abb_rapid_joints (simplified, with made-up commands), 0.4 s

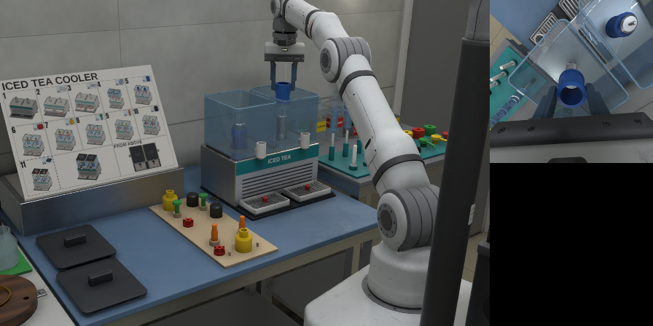R joints 28 48 35 0 97 -159, 666 -323 302, -1 -1 -100, 75 66 -1, 45. Torso joints 387. Camera -405 960 691, 64 -68 -35, -72 -69 2
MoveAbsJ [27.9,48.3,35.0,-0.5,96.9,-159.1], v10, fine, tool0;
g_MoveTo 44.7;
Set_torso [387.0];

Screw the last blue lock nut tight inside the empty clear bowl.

MoveAbsJ [28.0,48.1,36.6,-0.5,95.5,-159.7], v20, fine, tool0;
g_MoveTo 34.8;
